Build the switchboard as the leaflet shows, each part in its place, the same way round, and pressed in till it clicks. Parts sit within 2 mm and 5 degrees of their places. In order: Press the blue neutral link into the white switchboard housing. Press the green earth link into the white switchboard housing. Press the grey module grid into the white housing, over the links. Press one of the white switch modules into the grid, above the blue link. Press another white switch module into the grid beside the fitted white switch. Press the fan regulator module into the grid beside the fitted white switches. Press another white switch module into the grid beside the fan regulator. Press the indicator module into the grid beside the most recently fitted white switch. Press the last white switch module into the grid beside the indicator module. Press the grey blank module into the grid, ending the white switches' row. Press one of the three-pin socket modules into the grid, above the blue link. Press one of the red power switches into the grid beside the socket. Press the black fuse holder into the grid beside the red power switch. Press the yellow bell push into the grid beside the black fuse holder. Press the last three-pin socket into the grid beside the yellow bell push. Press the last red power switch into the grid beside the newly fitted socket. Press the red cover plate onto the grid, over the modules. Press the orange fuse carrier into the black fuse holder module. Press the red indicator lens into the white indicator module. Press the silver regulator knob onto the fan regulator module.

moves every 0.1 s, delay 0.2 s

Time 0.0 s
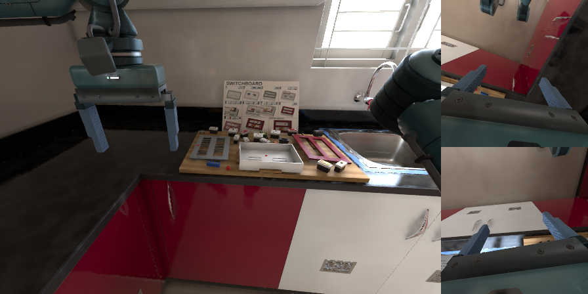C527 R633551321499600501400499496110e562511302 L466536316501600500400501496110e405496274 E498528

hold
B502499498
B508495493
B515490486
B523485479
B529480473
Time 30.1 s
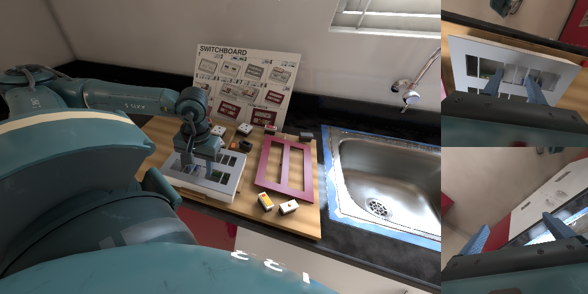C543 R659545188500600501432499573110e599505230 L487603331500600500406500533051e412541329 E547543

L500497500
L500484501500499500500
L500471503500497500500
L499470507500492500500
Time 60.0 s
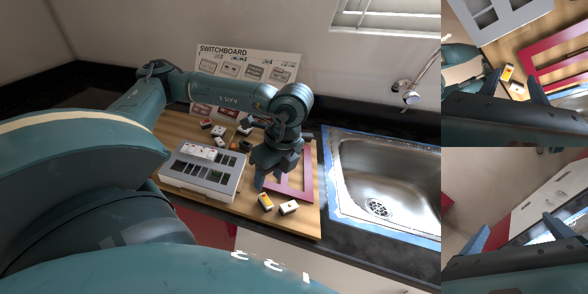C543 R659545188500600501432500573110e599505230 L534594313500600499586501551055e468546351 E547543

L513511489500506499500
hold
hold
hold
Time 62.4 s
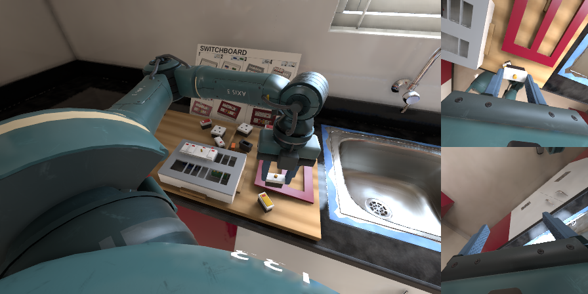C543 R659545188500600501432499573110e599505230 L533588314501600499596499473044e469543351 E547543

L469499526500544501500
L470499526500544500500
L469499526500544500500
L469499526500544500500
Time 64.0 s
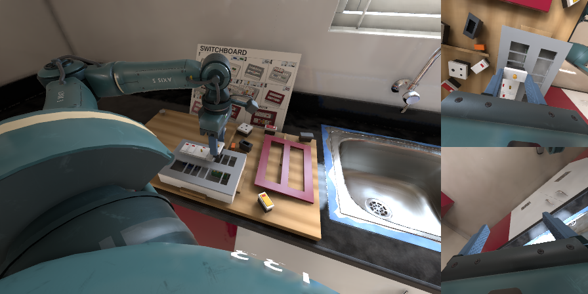C543 R659545188500600501432499573110e599505230 L499590343501600499466500406044e424540339 E547543

L500511500
L500511500
L500512500
L500512500
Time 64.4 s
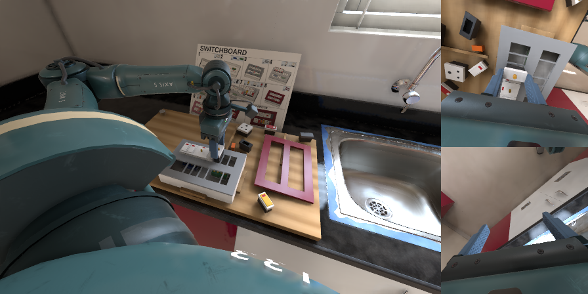C543 R659545188500600501432499573110e599505230 L500594343501600499466499406044e424541339 E547543

L500516500
L500512500
L500513500
L500517500
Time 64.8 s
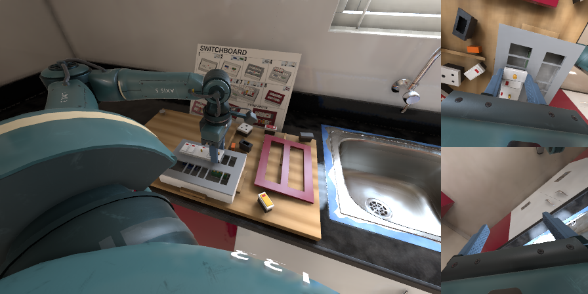C543 R659545188500600501432499573110e599505230 L500598343500600499466499406044e424542339 E547543

hold
L500517500
hold
hold
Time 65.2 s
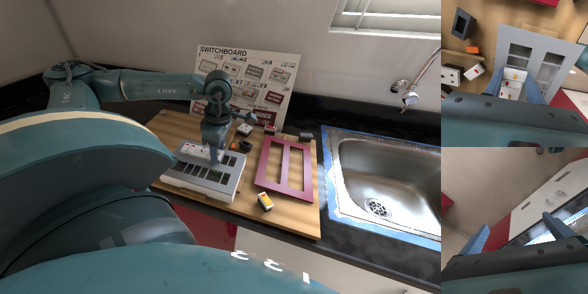C543 R659545188500600501432499573110e599505231 L500599344499600498466498406044e425542340 E547543

L500509500500500499500
L500502500500500500510
L500501500500500500508
hold
L500499500501500499500
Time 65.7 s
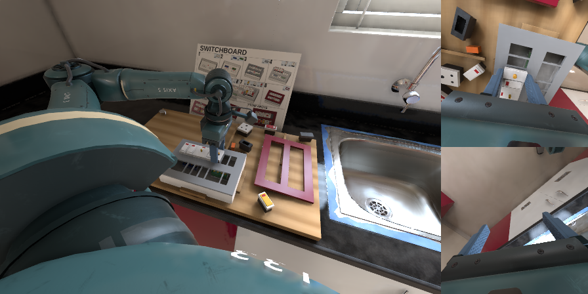C543 R659544188500600501432500573110e599505230 L500598343499600498466497406051e425542339 E547543

L500498500
L501494501
L501489500
L500492500
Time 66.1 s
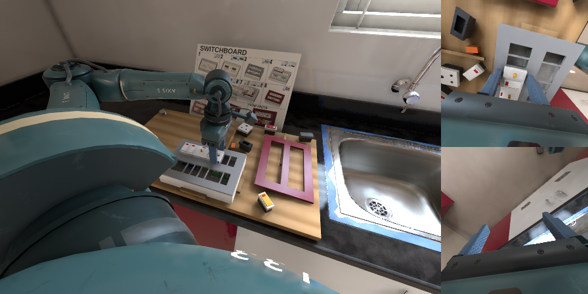C543 R659544188500600501432500573110e599505230 L500598343499600498466498406052e425542339 E547543

hold
hold
L500500500500500500462
hold
hold
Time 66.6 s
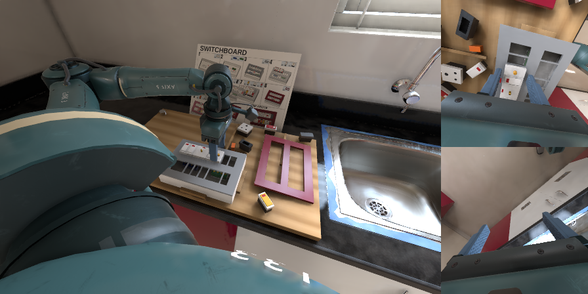C543 R659544188500600501432499573110e599505230 L500596343499600498466498406052e425542339 E547543

hold
hold
hold
hold
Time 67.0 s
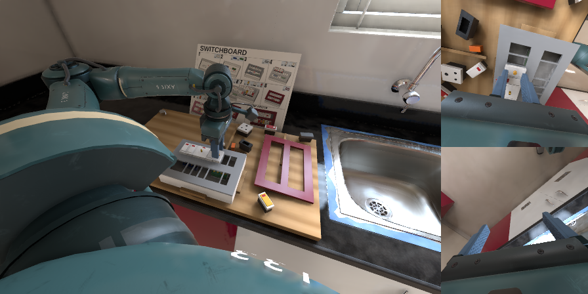C543 R659545188500600501432499573110e599505230 L500596343500600498466498406022e425542339 E547543

L501501499501500499500
L503502499
L502506499
L501511499
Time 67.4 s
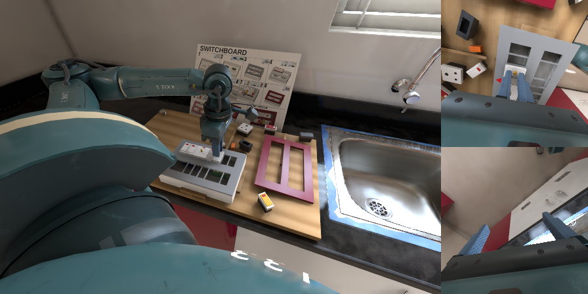C543 R659545188500600501432499573110e599505230 L500596343500600499466499406014e424542339 E547543

L500513500
L500513500
L500513500
L500513500499500500500
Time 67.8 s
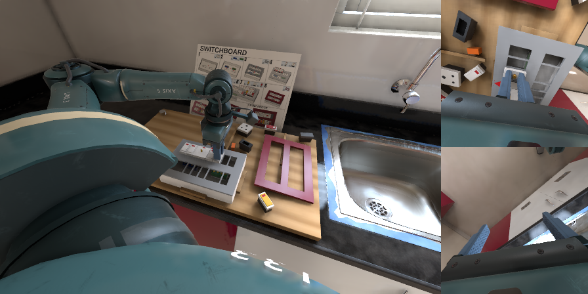C543 R659545188500600501432499573110e599505230 L500598343501600499466500406014e425542339 E547543

hold
hold
L500506500
L500498501
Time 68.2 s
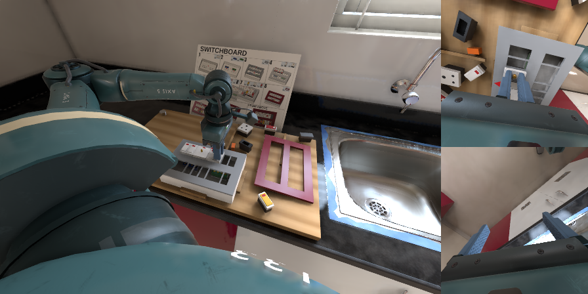C543 R659545188500600501432499573110e599505231 L501599344501600500466500406014e425542340 E547543

L500486502500498500500
L500476505500495500500
L500478510500490500500e501494502
L500487517500484500540e501495502
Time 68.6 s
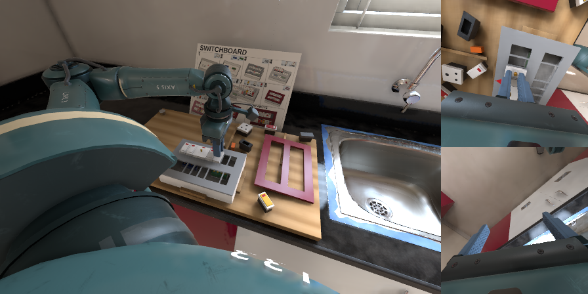C543 R659544188500600501432500573110e599505230 L500594344501600499468499405014e425542339 E547543

L500498524500478500540e501498502
L500506529500473500539
L500513533501468500500
L500519534501467500500
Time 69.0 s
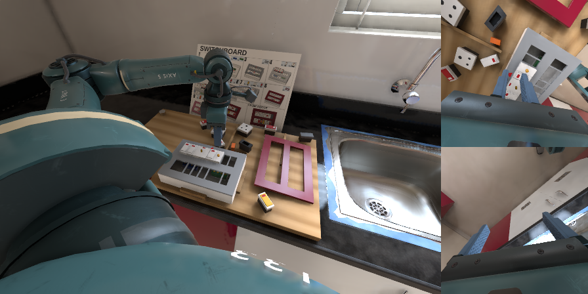C543 R659545188500600501432499573110e599505230 L500590352501600499496499400030e425540340 E547543

L500521527500474500500
L500519518500483500500
L500512509501491500500
L500504503
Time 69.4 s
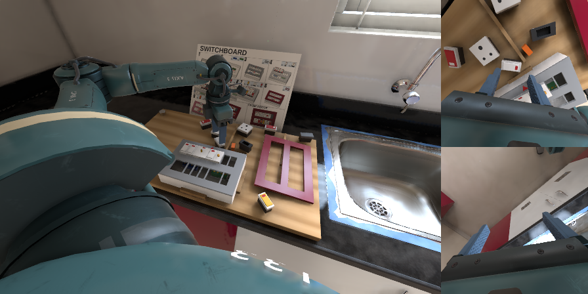C543 R659545188500600501432499573110e599505230 L500598365501600499538498408055e428542341 E547543

hold
hold
L500510500
L500519500
L500515500
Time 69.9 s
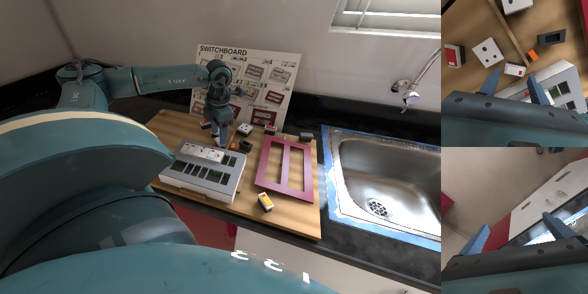C543 R659545188500600501432499573110e599505230 L500600367501600500543499410055e429543341 E547543

L500505500500500500478
hold
hold
hold
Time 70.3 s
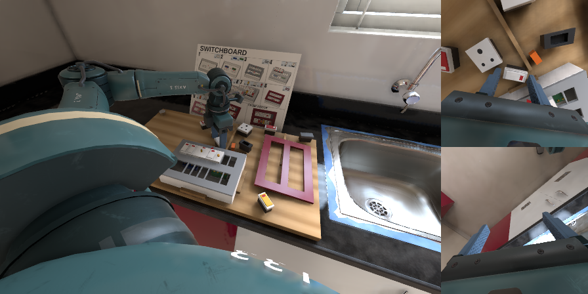C543 R659545188500600501432499573110e599505230 L500606367501600499543499410050e429544342 E547543

L501498500500499500500
L501486499500496500500
L501473497500492500500
L501473493500484500500
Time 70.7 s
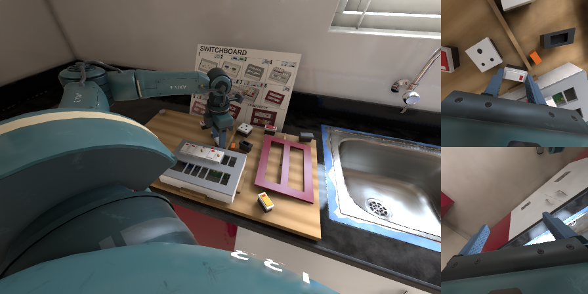C543 R659545188500600501432499573110e599505230 L501606367501600499543499410044e429544342 E547543

L502479490500476500500
L503487488500468500500
L504492486500462500500
L503494484499459500500
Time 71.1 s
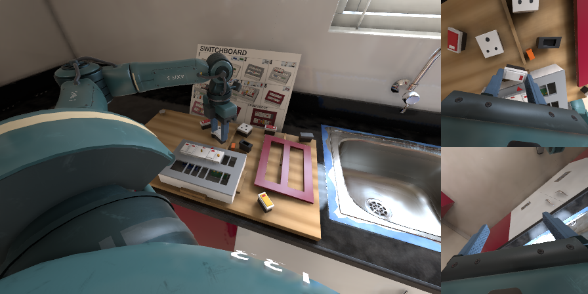C543 R659545188500600501432499573110e599505230 L501595364501600500563499423044e428542341 E547543

L504495484499458500500
L504495484500458500500
L504495484500458500500e500496501
L503495484500458500500
